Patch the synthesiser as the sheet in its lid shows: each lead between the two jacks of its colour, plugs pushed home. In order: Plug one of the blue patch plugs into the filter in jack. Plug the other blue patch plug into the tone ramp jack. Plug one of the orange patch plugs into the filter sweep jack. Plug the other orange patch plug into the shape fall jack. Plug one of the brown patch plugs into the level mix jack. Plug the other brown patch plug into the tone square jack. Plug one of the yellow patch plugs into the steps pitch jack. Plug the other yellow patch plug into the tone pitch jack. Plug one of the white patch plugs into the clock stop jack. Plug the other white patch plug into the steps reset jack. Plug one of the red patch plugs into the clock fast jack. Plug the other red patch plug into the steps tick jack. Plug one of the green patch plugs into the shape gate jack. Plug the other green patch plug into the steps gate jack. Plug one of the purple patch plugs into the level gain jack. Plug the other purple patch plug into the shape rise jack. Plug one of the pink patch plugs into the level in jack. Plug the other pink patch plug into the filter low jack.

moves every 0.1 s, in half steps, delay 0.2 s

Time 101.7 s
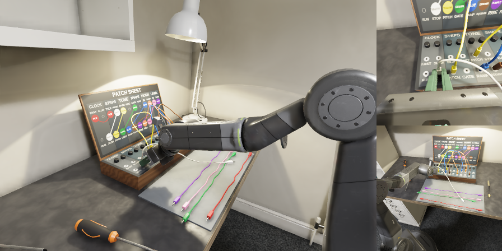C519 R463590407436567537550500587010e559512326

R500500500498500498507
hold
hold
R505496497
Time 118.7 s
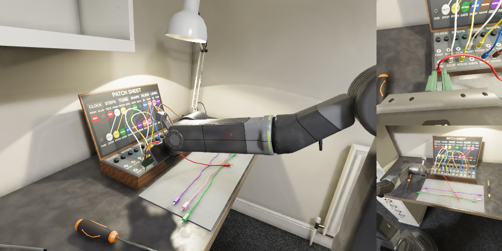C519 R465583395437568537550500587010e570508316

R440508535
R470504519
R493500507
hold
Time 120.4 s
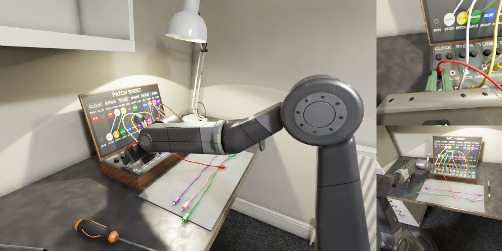C519 R449589405436567537550501586010e551515327

R500514500498500498500
R500526500499500496500
R500532500497500495500
R500536500497500493500
hold
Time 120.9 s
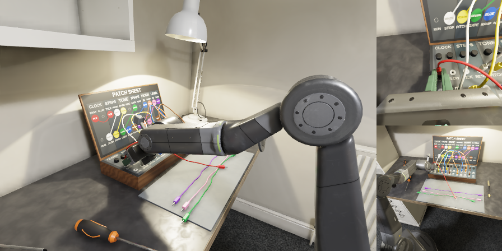C519 R449590405436567537550500586010e551515327

R500530502495500493500
hold
hold
R500516500497500495500
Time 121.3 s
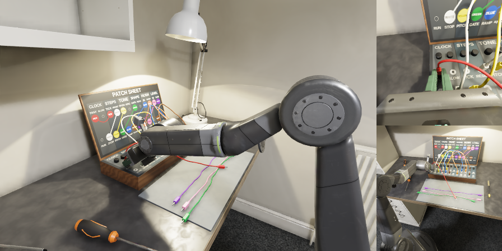C519 R449590405435567537550500587010e550515327

R502504500498500498510
R502502500498500500507
hold
hold
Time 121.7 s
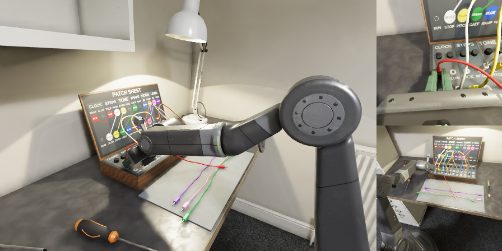C519 R449590405435566537550500587010e550515327

hold
R502496498
R505494497
R519478487
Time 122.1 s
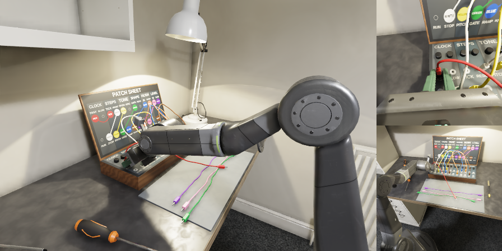C519 R449591406436567537550501587017e550515327

R539460479500500498500
R567442472499498494500
R587440474497496485500
R596462496492490468500
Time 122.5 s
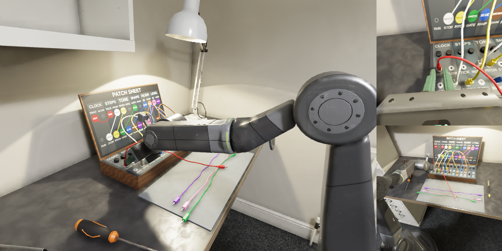C519 R454585403436568537550500587017e555513325

R596494521487486451500
R593512536487484442500
R592516538487482440500
R594516541486482438500
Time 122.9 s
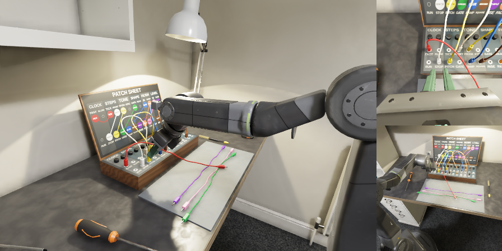C519 R474579403454584528542493590017e565510321

R594514541486484438500
R594512541487484440500
R594510541487482440500
R596508541486482438500
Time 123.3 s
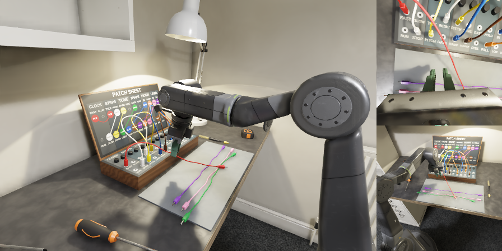C519 R493582412491598515526487596017e558513330

R594508543486482438500
R592510542487484440500
R590516540487484440500
R579536534487484440500
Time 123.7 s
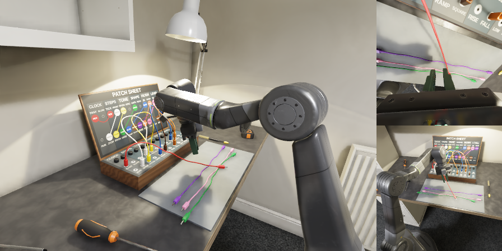C519 R513584421532595507508490599017e550520341

R562558528488484445500
R539564518492488460500
R519554508495492475500
R508532502498496487500
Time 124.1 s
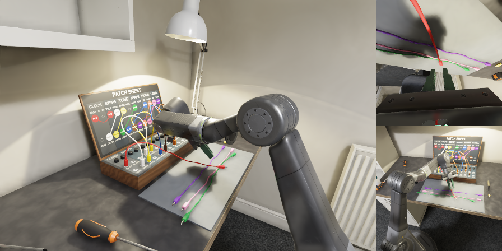C519 R527593427566575505494498600017e542527351

hold
hold
hold
R516498499500492500500
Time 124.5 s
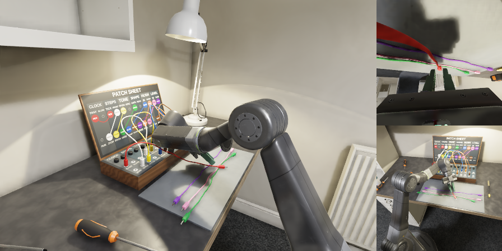C519 R529598428571570506492500600017e539531354

R533498500500486498500
R540506502502486500500
R536516503502492500500
R530522502500496500500
R524522503
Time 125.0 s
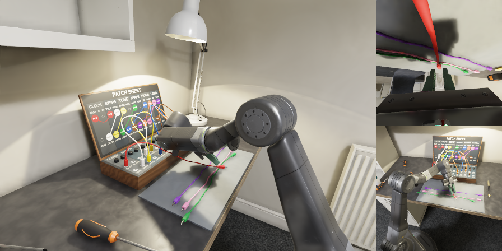C519 R534599428571570511484500599017e543528352

R516514501
hold
hold
R500500500500500500483
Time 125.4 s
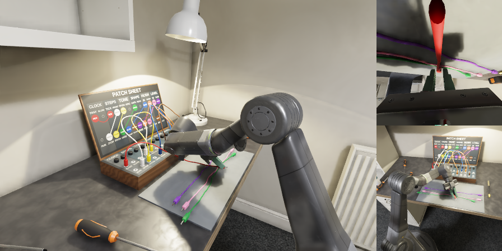C519 R539603429571569512483500599017e545527352

hold
hold
R500498498
hold
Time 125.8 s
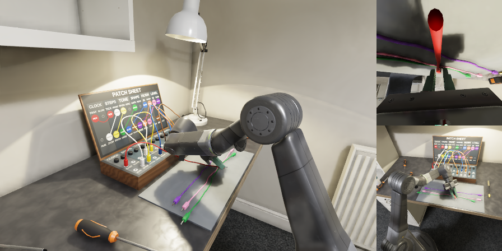C519 R539603429571569512483500599017e545527352

hold
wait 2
R496484497498500512500
R491468496497500526500
R483448495496500542500
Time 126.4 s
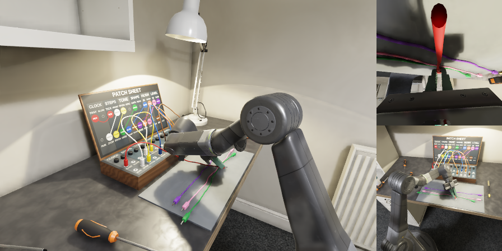C519 R539603429570570512483500599010e545527352

R476436495492502551500
R475428493491502557500
R473426493493502560500
R473422493493502560500
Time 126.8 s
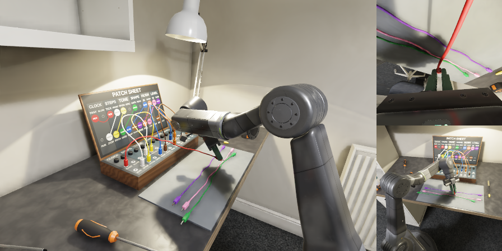C519 R535592428545589508484499599010e552521347

R473420495491502559500
R469424494491502559500
R459432492493502560500
R439454490493502560500
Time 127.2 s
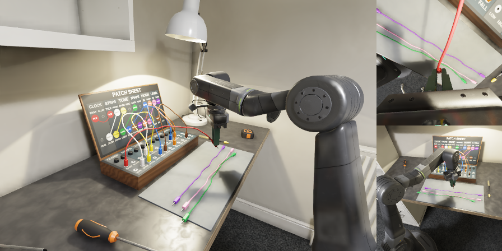C519 R529576427503600502486499599010e563515341

R416482492493502560500
R396516492492502553500
R383542492493502546500
R378556491494502542500
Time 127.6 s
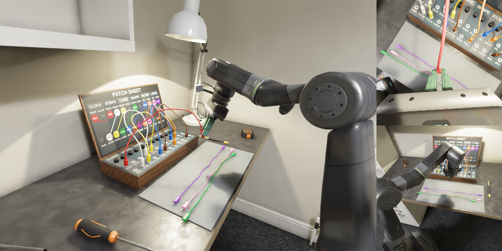C519 R514568425461592497487498599010e569513340

R378554489495502538500
R378544489496502530500
R376532488498502522500
R378520487
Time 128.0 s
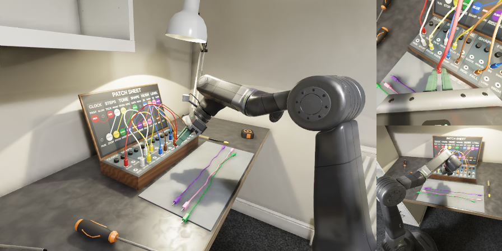C519 R489579424437577493489500599010e565515343

R387514486499500504500
R411516487
R441518491
R473512495
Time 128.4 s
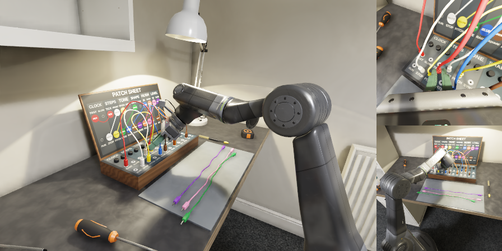C519 R464583421431572493489500599010e554520347

hold
hold
hold
hold
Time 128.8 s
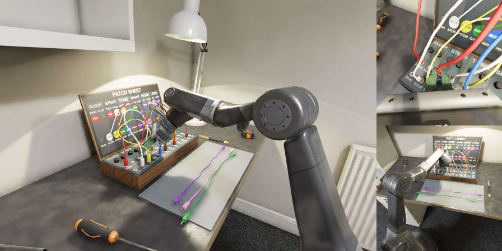C519 R458585420431572493489500599010e550523348

hold
hold
hold
hold
